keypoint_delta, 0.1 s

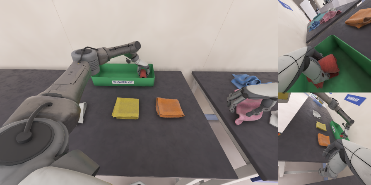R 420 345 270, 0 100 1, -86 0 51, 40, tips 14 23 134, 25 79 135, 6 79 135, -11 80 131. L 33 466 720, 0 100 -1, -100 0 3, 19, tips 15 -31 134, 25 -67 136, 6 -66 135, -12 -61 131. Base. Head 29 41. Camera 492, 0 66 75, 100 0 0

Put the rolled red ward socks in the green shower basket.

R500500500496500502503500498t500500500i500501500m500500500r500501500 L502502500505499501496499501t500498499i500501500m500500499r500501500 B500500500
